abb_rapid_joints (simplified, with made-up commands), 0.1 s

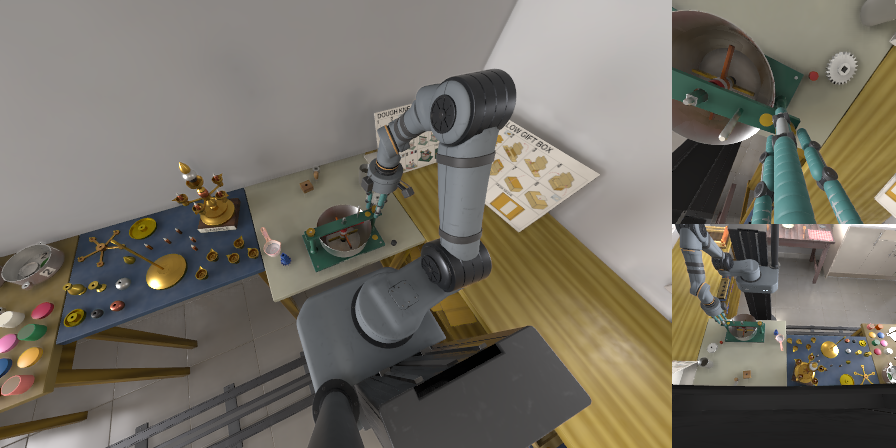R joints 82 -79 24 121 -11 41 -82, 396 -170 164, 0 0 -100, 93 -37 0, 39. Torso joints 803. Base. Head -22 58. Camera 5 143 822, 49 -20 -85, -37 -93 0
MoveAbsJ [81.6,-78.9,23.8,120.7,-10.5,41.1,-81.7], v10, fine, tool0;
g_MoveTo 39.5;
Set_torso [802.8];
Set_base [0.0,0.0,0.0];
Set_head [-22.0,57.9];

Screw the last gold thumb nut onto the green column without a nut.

MoveAbsJ [80.6,-77.6,23.5,121.3,-10.4,40.8,-111.4], v60, fine, tool0;
Set_base [0.0,0.2,0.0];
Set_head [-21.8,57.8];
